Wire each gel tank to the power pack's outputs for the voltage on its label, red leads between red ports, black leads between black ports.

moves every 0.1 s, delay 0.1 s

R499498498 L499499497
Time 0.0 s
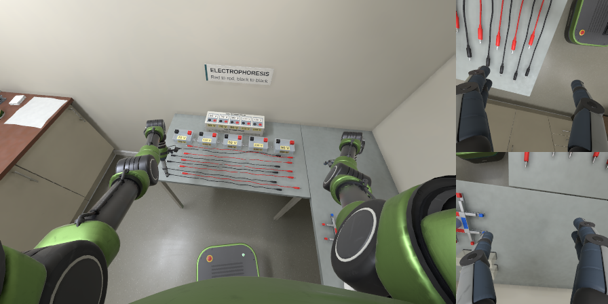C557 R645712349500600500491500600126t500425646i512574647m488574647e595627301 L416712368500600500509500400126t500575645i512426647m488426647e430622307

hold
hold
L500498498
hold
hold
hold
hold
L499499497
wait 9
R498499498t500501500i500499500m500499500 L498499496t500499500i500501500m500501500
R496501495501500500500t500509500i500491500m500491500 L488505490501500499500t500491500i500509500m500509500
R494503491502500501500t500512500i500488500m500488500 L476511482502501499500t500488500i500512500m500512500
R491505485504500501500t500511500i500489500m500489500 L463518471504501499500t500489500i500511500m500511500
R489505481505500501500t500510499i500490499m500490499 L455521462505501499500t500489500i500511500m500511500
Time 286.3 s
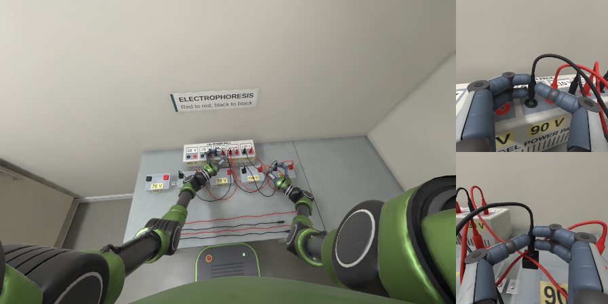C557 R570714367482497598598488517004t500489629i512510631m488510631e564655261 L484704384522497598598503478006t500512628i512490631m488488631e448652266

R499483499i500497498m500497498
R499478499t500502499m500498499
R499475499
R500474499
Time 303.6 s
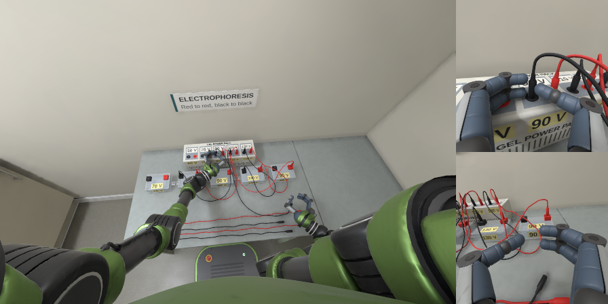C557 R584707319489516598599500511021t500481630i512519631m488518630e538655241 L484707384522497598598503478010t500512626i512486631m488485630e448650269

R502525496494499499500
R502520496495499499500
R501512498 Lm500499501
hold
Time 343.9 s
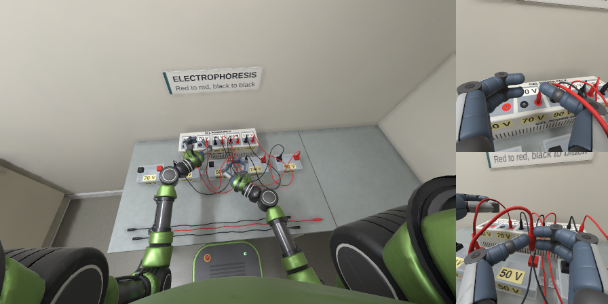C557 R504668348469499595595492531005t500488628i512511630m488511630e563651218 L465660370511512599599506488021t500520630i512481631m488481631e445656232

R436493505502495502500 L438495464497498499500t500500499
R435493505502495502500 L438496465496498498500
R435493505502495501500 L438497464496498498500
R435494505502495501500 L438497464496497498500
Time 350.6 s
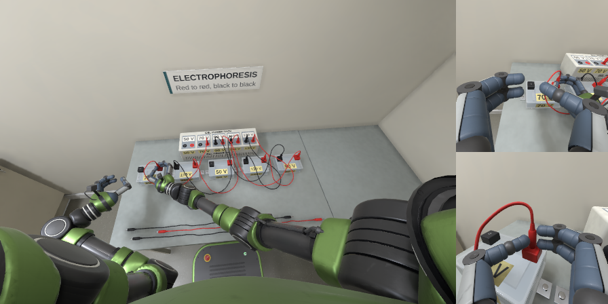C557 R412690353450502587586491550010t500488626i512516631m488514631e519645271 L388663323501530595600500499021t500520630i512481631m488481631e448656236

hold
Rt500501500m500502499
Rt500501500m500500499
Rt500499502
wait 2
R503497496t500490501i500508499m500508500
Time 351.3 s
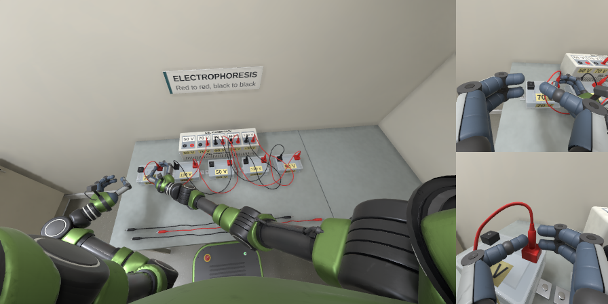C557 R412689353450501587586491550013t500486628i512516631m488516630e519645271 L388663323501530595600500499021t500520630i512481631m488481631e449656235

R505496492t500481503i500517501m500517502
R509493487t500474514i500524512m500524513
R511492483t500477516i500519514m500519514
R513489478t500485513m500511511
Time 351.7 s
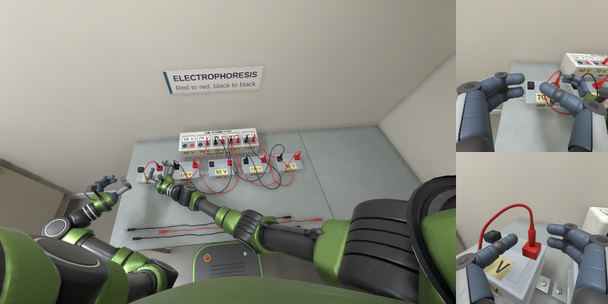C557 R414688350450502587586491550052t500465636i512534638m488534638e521647269 L388663323501530595600500499021t500520630i512481631m488481631e449656235

R514489475t500492506i500507506m500507506
R512491480t500497502
hold
hold
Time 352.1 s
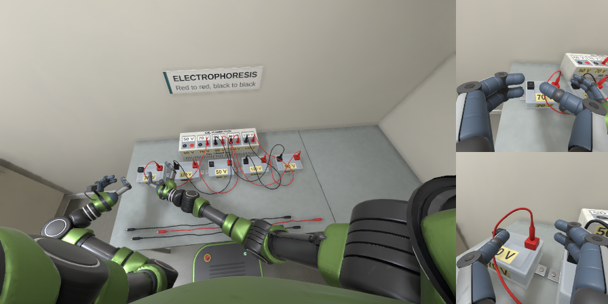C557 R418685343450502587586491550073t500454645i512545646m488545646e529651263 L388663323501530596600500499021t500520630i512481631m488481631e448656236

hold
hold
hold
hold
R501495499e500497500 L501495498e500497500
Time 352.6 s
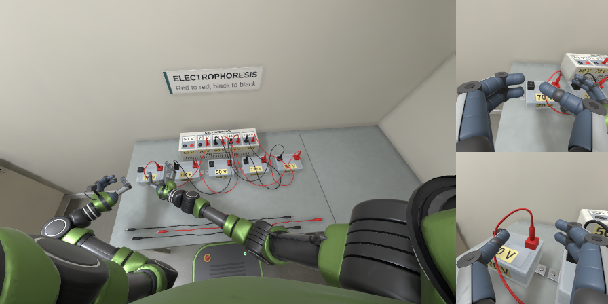C557 R418685343450502587586491550074t500454645i512545647m488545647e531652262 L388663323501530595600500499021t500520630i512481631m488481631e449656236

R501489499e500490500 L501489499e500490500
R501480499e500482500 L501480499e500482500
R501473499e501476500 L501473499e500476500
R501467499e502474499 L501468499e499474500
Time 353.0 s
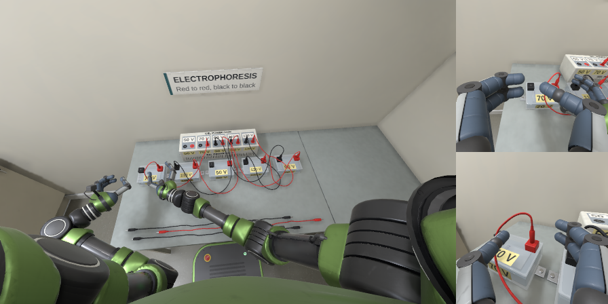C557 R418685343450501587586491550074t500454645i512545647m488545647e531652262 L388663323501530595600500499021t500520630i512481631m488481631e449656236

R501467499e502474499 L501467499e499473500
R502470500e501474500 L501469499e499473500
R501472500e500473500 L502472499e500473500
R501473500e500473501 L501474499e500473500
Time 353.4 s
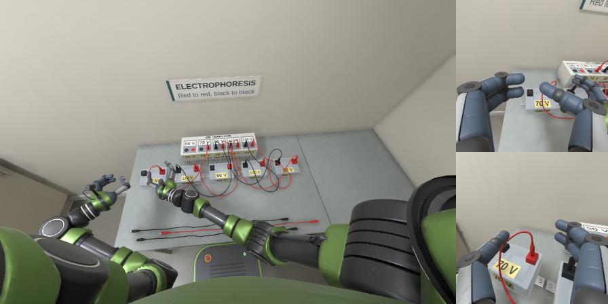C557 R418683343450502587586491550074t500454645i512545647m488545647e531652262 L388661323501530595600500499021t500520630i512481631m488481631e448656236

R501472499e500473500 L501473499e500473500
R501472499e500473500 L501472499e500473500
R501473499e500473500 L501473499e500473500
R501473499e500473500 L502473499e500473500
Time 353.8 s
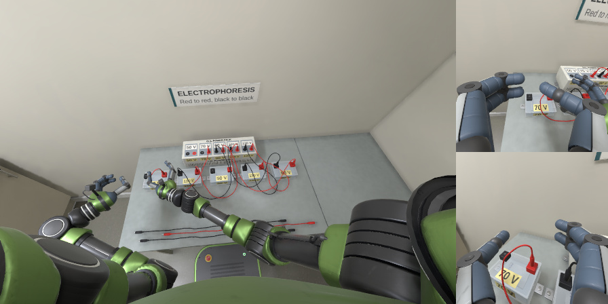C557 R418683343450501587586491550074t500454645i512545647m488545647e531652261 L388661323501530595600500499021t500520630i512481631m488481631e448656236

R501474499e499473501 L502475499e500473500
R501478499e498472502 L501478499e501473500
R501486499e498479502 L501486499e500480500
hold
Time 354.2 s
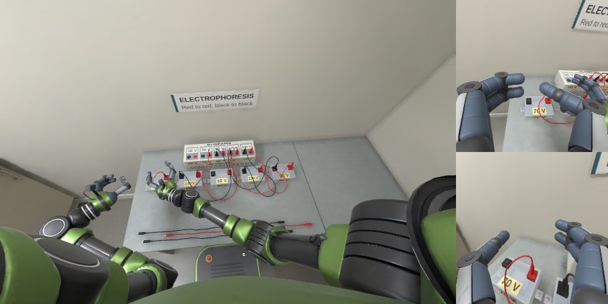C557 R418684343450501587586491550074t500454645i512545647m488545647e531652262 L388662323501530596600500499021t500520630i512481631m488481631e448656236

hold
hold
hold
R504500498 L502499499500500501500t500499500i500501500m500501500
R515505496500498498500 L503506498498501504500t500498499i500501499m500502499
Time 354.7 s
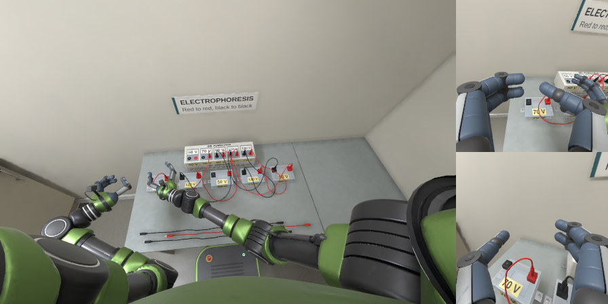C557 R418685343450501587586491550074t500454645i512545647m488545647e531652262 L388663323501530595600500499021t500520630i512481631m488481631e449656235

R529511494500496496500 L505515496496502508500t500495498i500503499m500503499
R545518491499494494500 L508525494494504512500t500499500i500501500m500501500
R556523488498494492500 L510531492492506515500
R562525486497493489500 L511534491491507516500
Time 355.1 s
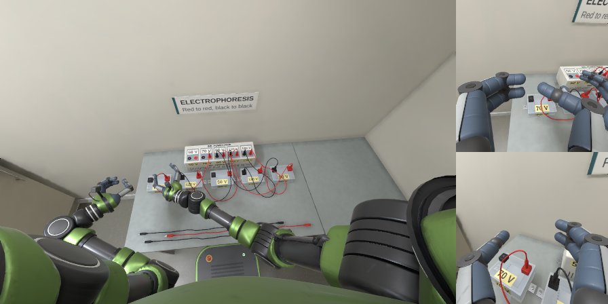C557 R426688342447504585584488553074t500454645i512545647m488545647e538654259 L389668322500533594600507497016t500516629i512483630m488483630e450656235

R564524486497492487500 L510535490490507517500
R565523486496491486500 L509535489490508517500
R566522486495491484500t500502500 L507535489490509517500
R566521486494492483500t500505500i500497500m500497500 L507534487489510516500
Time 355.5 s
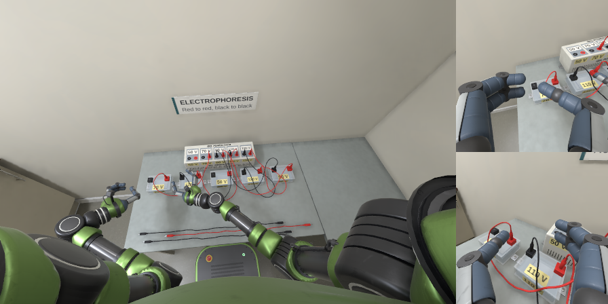C557 R446697337441514579576480561074t500454645i512545647m488545647e553656249 L392680319501543590596525487018t500518630i512483631m488483631e452656234

R566519486494493482500t500504496i500497497m500497497 L506534486488510516500
R566518485493493481500t500503500i500498500m500498500 L506533484488511516500
R566516485493493481500t500505499i500496500m500496500 L505532483488511515500
R566515485493493480500t500503495i500497495m500497495 L504530482488512515500
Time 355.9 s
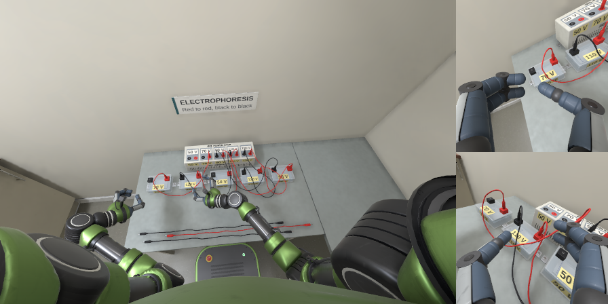C557 R468704332438532571565470570067t500458643i512542645m488542645e562656237 L394692315502554584587540472018t500518630i512483631m488483631e453656233

R565515485493493480500t500502499i500497499m500497499 L503529481487513514500
R565514485493493479500t500499496i500500496m500500496 L503528480487513514500
R564514484492493479500t500502493i500497493m500497493 L502527479486514513500
R565513484492493479500t500502493i500497493m500497493 L502525478486514513500
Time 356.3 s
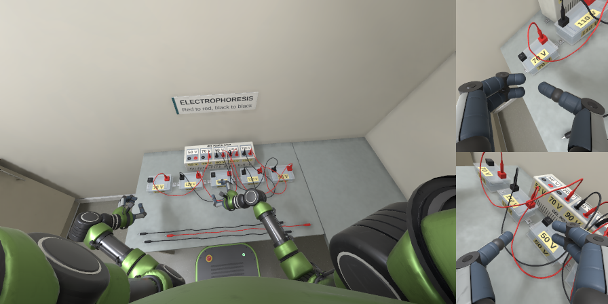C557 R490710327442552563550463578061t500461641i512539643m488539643e563654228 L395703309504566575574549453018t500518630i512483631m488483631e454656232

R564513484492493479500t500503493i500493489m500493489 L501524478485515513500
R565512484492492479500t500504493i500496493m500496493 L500522477485515512500
R564512484492492479500t500505495i500496495m500496495 L500521477485515511500
R564511484492492479500t500505497i500496498m500496498 L499519477485515511500
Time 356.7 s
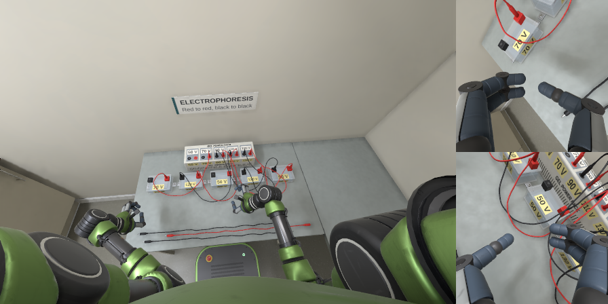C557 R513715321452571552534460585051t500464633i512532632m488532632e559653223 L395712301505578562557549434018t500518630i512483631m488483631e454656231

R563512484492493479500t500505499i500496499m500496499 L499519477484515511500
R563511483492493479500i500495500m500495500 L499517477484515510500
R563511483492493479500t500505500i500495500m500495500 L499516477483515510500
R562510482492493479500t500505500i500495500m500495500 L499514478483515509500
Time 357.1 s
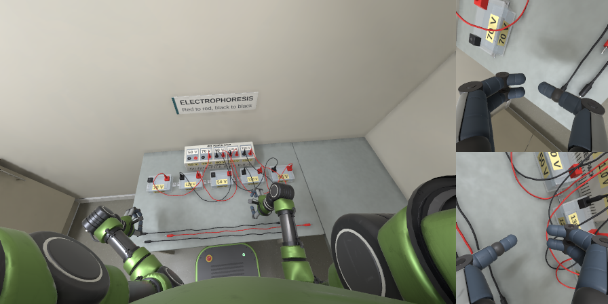C557 R535720315467585541517463591041t500470630i512528631m488528631e554653223 L395719293504589546538542417018t500518630i512483631m488483631e454656230

R561511482492493479500t500505500i500495500m500495500 L499513478483515508500
R560511480492493479500t500505500i500495500m500495500 L499512479482515507500
R556512478491493480500t500505500i500495500m500495500 L499513480482514507500
R543517473489495485500t500505500i500495500m500495500 L499518485484510505500
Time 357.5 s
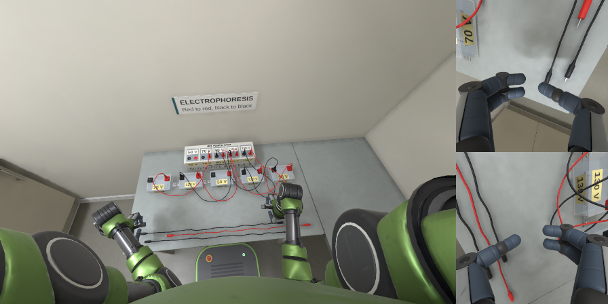C557 R557724308486594531502469595030t500476630i512523631m488523631e551653224 L394724285502596527518526405018t500518630i512483631m488483631e454656229

R527522469487496490500t500501500i500499500m500499500 L499523491486506503500
R513524470488498495500t500503498i500498499m500498499 L499523496490503501500
R506520475490499498500t500502500i500498500m500498500 L500519499492501500500
R502513484494499499500t500503498i500498499m500498499 L501512500
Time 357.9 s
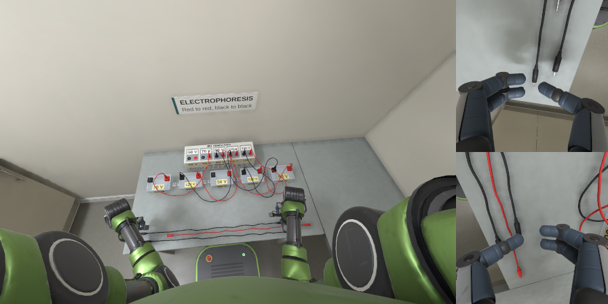C557 R569730298499599517494483598023t500479629i512519631m488519630e549653224 L393731281499599510508510401018t500518630i512483631m488483631e450656231

Rt500505498i500497499m500497499
R500502497t500499500i500500501m500500501 L500501499
Rt500501500i500499500m500499500
Rt500499502i500500501m500500501
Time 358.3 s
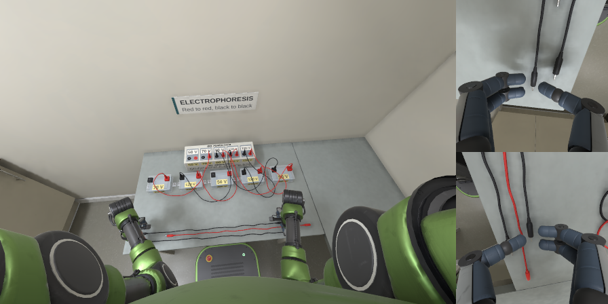C557 R570734294500599512493488599016t500483628i512517630m488517630e550653224 L394734281499600506508506400018t500518630i512483631m488483631e449656233

hold
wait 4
L500500500
R499500500 L500501500
hold
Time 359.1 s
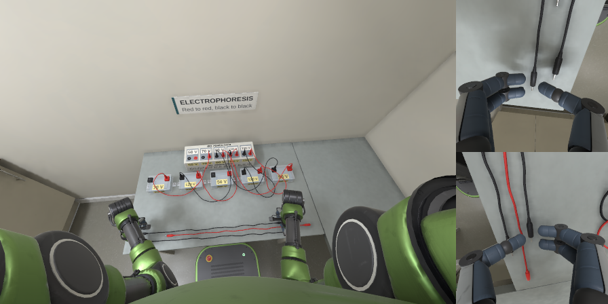C557 R569734294499599512493488599017t500482629i512517631m488517631e549653224 L394734281499600506508506401018t500518630i512483631m488483631e449656233

hold
hold
R500509499497500500500
R500517499494500500500t500503499i500498499m500498499 L500501499t500497498i500502499m500502499
R500521499493500500500t500501500i500499500m500499500 L500509499499500500500t500498500i500502500m500502500
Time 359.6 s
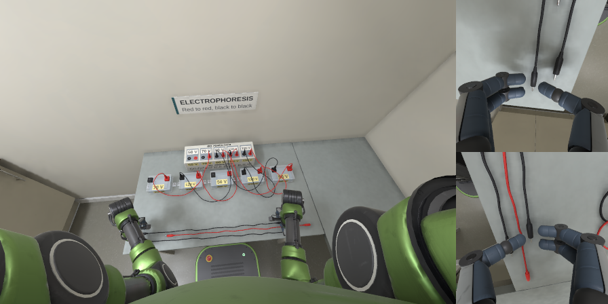C557 R569734294499599511493489599017t500482629i512517631m488517631e550653224 L394734281499600506508506401018t500518630i512483631m488483631e449656233

R500519500494500500500t500502499i500498499m500498499 L499518499498500500500t500498499m500502499
R500514503495501500500t500499500i500500501m500500501 L499522500497500500500t500497499i500502499m500503499
R500509506t500500501i500499500m500499500 L499522500t500500501i500501500m500501500
R499506508 L500519500498500500500t500501501
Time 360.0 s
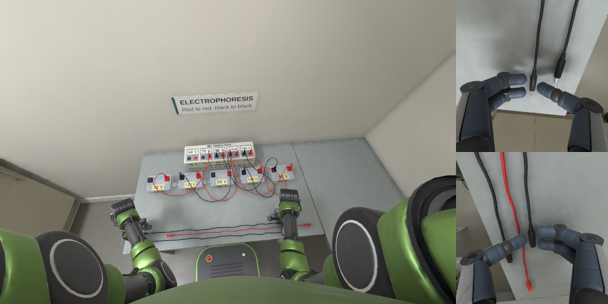C557 R569741294500600503493497600014t500484629i512515630m488515630e551655230 L393739281499600504508504400013t500515629i512484630m488485630e447656235

R499506507 L501517499
R500508505 L501511499
R500509501
R500509501t500504500i500496500m500496500 Lt500499503i500504501m500504501
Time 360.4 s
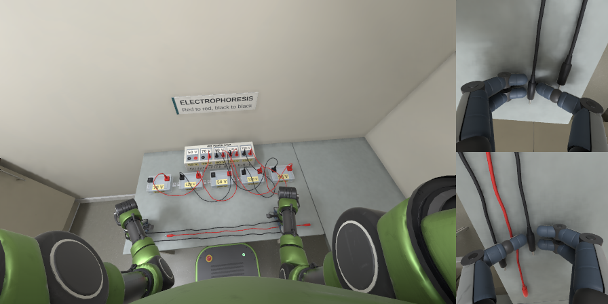C557 R568743296500600502494498600013t500484629i512515630m488515630e552655235 L393744281499600502508502400012t500514627i512485630m488485630e445656237

Ri500495500m500495500 L500507500500500499500t500498503
Rt500502502 Li500504501m500504501
Rt500496503i500496501m500501501 Lt500503503i500504501m500499501
Rt500499502i500500501m500500501 L501507501t500502502i500501500m500501500
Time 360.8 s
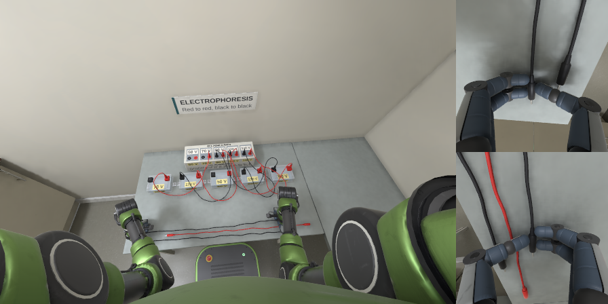C557 R569744297500600502494498600007t500488627i512512630m488512630e552656236 L393744282500600502508502400007t500512627i512488630m488488630e445656238

Rt500501500i500499499m500499499 Lt500499500i500502499m500502499
R500506500t500502500i500499499m500498499 L501506500t500498500m500503499
R500501500501499500500 L501501500i500502499
R500496500502499500500 L501496500
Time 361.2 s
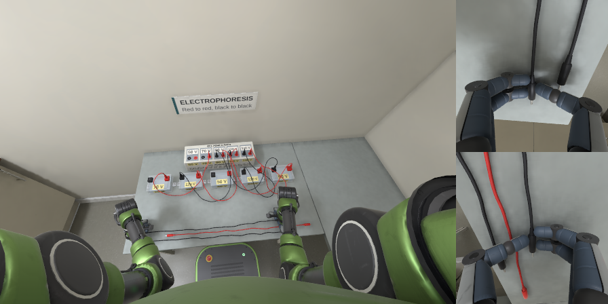C557 R569744297500600502494498600007t500488626i512511629m488512629e552656236 L393744282500600502508502400007t500512626i512489629m488488629e445656238

R500491500503500500500 L501491500
R500486500503500500500t500502500 L501487500
R500485499503500500500i500498499 L500485499t500497499
R500486498t500503499 L500486499
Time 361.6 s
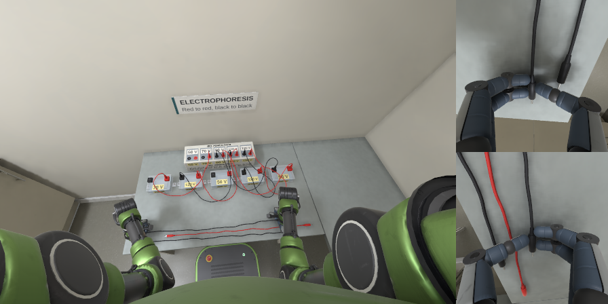C557 R569741296500600505493495600007t500488628i512511630m488512630e552655232 L393741281500600502508502400007t500513628i512489630m488489630e446656236

R500491498502500500500m500497499
L500495499i500503499
Lt500497498m500503498
R501500500i500497499
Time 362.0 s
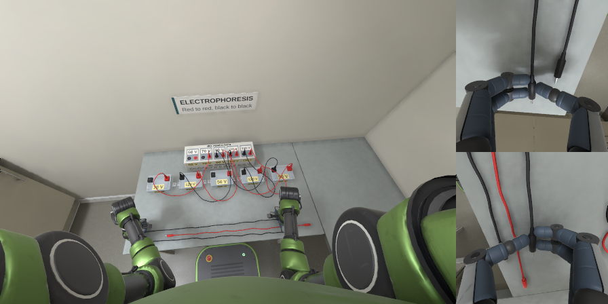C557 R569738297500600507493493600006t500488628i512511630m488512630e551655230 L393738281500600502508502400006t500512628i512489630m488489630e446656236

hold
hold
hold
R500492499504500500500 L501492499504500501500
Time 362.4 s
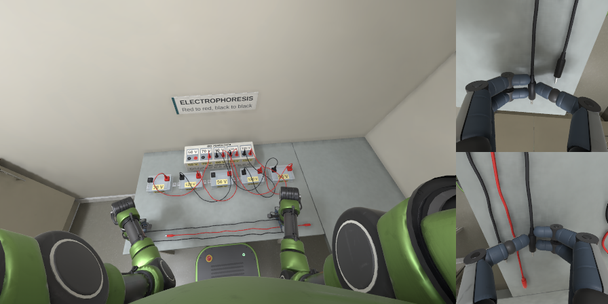C557 R569738296500600507493493600006t500488628i512511630m488512630e551655230 L393738281500600502508502400006t500512628i512489630m488489630e446656235

R499485500507501501500 L502485501508500500500
R493480505510503505500 L507479508513498497500
R487480511511505509500 L512478517516496494500
R480482517511507513500 L519478526518494491500
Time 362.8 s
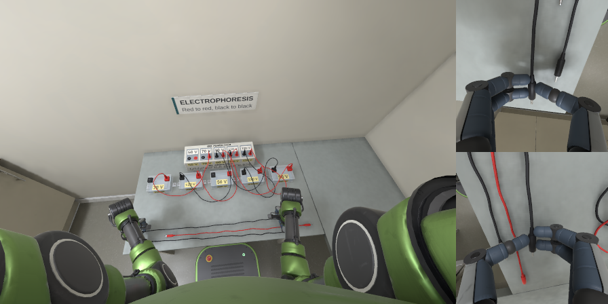C557 R568734297498599513494487599006t500488628i512511630m488512630e550654226 L394734282500600510508509401006t500512628i512489630m488489630e449656232

R476483521510508515500 L522478532519494489500
R474483523510508517500t500504498i500498500 L524479535519494487500
R474482523509509517500 L524479536519493486500
R473481523509509518500 L525478536519493485500
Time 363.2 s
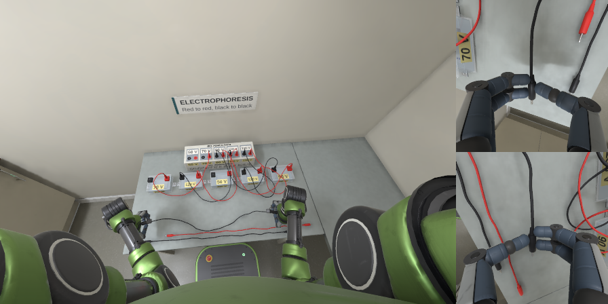C557 R560728304485595526506475597006t500488628i512511630m488512630e549653225 L401727292510595531517529406006t500512628i512489630m488489630e451656231

R472481522509509518500 L525477537518493485500
R471481523510509518500 L525477538518493484500
R471482523510510518500 L525476540517493483500
R470482524510510518500 L525475542515493482500
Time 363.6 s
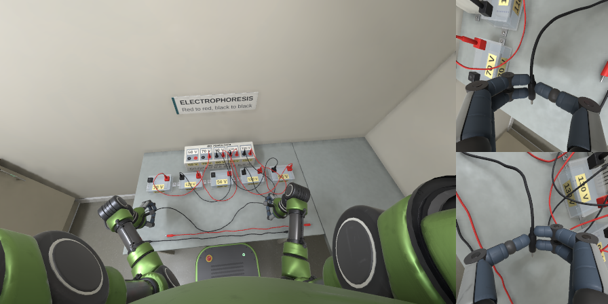C557 R550722312469587538522468592006t500489628i512511631m488512630e549654225 L410719306522583551531543415006t500512628i512489630m488489630e451656231

R469483524510510518500 L525474543514494481500
R468484525511510518500 L525474544512494479500
R468486525511510518500 L525474544512494479500
R468487526511511519500 L527474545511494478500
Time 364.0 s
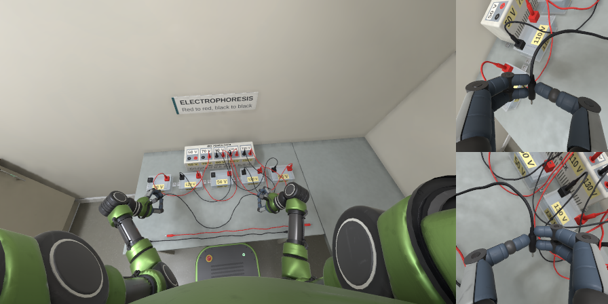C557 R540716321458574552540464584006t500489628i512511631m488512630e549653225 L419710321534568566547548426006t500512628i512489630m488489630e449656233

R467488526511511519500 L528474546512494479500
R467489525511511519500 L530476546512493479500
R467490524511511519500 L531478546512492480500
R468490522511511518500 L532482545511491480500t500496498m500502500
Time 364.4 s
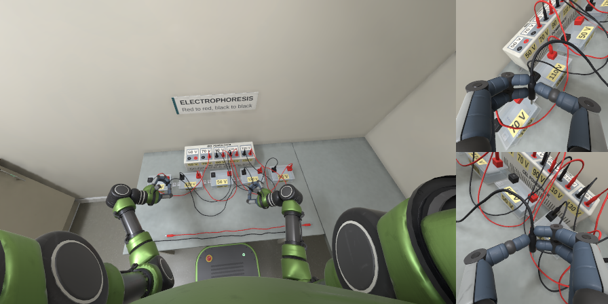C557 R528711331451557566558464573006t500489628i512511631m488512630e551653224 L428701337543549576564543436006t500512628i512489630m488489630e445656237

R469489519512512518500 L533486545511491481500
R471488516512512518500 L534490544510490482500
R473488513512513518500 L535492543510490483500
R475487511512513517500 L536494542509489483500i500502499m500504498
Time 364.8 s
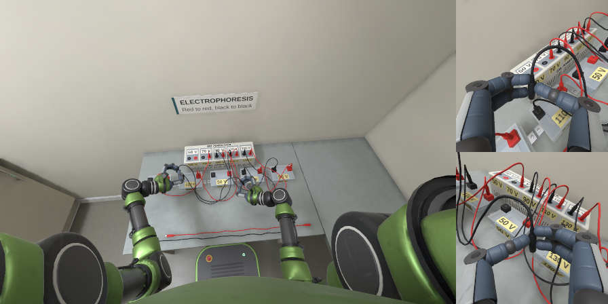C557 R517707339451537579574470560006t500489628i512511631m488512630e554653223 L439695353543529585579535449006t500512627i512489630m488488631e443656240

R476487509512514517500 L537494542508488483500
R477485508512513517500 L539495543508488483500
R477483508511513517500i500497498m500497500 L541497543508488484500
R478482508510512517500 L541504543507487485500
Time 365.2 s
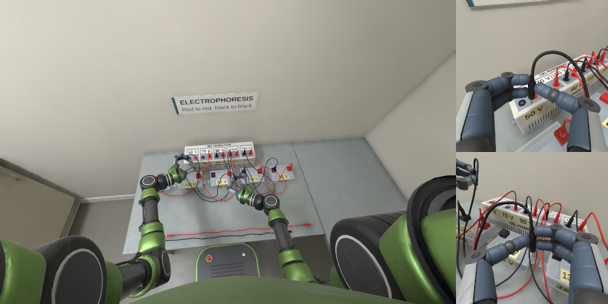C557 R509702343459517590588479543006t500489628i512511631m488512630e559653223 L451693368535512593590522463006t500512627i512489630m488489631e442656245

R481484508508511515500 L538512540505488487500t500497499i500503499
R487490505505507510500 L527521528503491492500
L514525514
L505520502
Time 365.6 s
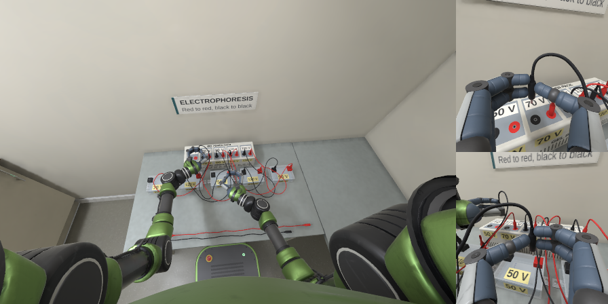C557 R502696346470502595595492530006t500489628i512511630m488512631e563654226 L463695382523501597597509477006t500512628i512489630m488489631e443655255

hold
hold
hold
hold
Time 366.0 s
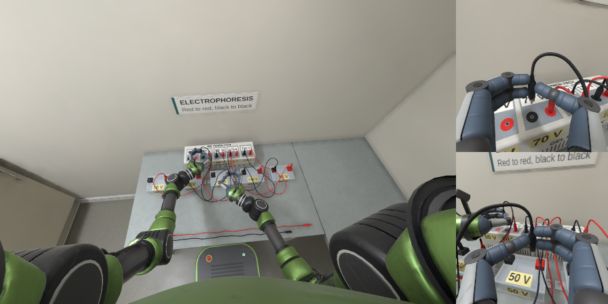C557 R502696346471501596595492529006t500489628i512511630m488512631e563654227 L464700382522500598597509478006t500512628i512489630m488489631e443654258

L500500500
Rt500504498i500497499m500496498
hold
hold
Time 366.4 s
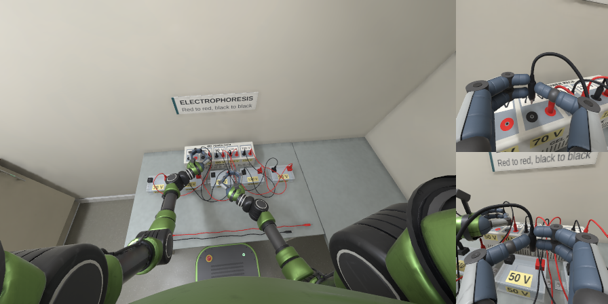C557 R502696346470501596595492529006t500489628i512511630m488512631e563654227 L464700382522500598597509478006t500512628i512489630m488489631e443654258

hold
R500501499 L500501499
R500506499e500508501 L500507499e500507501
R500512499e500514500 L500512499e500514500
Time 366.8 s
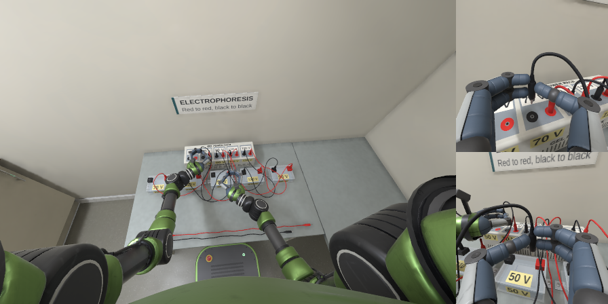C557 R502696346470501596595492530005t500489628i512511631m488512631e563654227 L464700382522500598597509478006t500512628i512489630m488489631e443654259

R500514499e500516500 L500514499e500517499
R500509499 Le500511499
L501503499
hold
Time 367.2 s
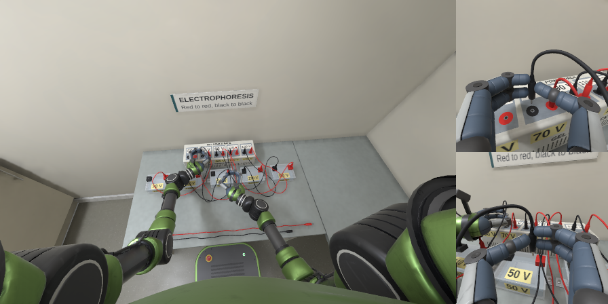C557 R502696346470501596595493530005t500489628i512511631m488512631e563654227 L464700382522500598597509478006t500512628i512489630m488489631e443654258

hold
hold
Rt500503499 L500500499
hold
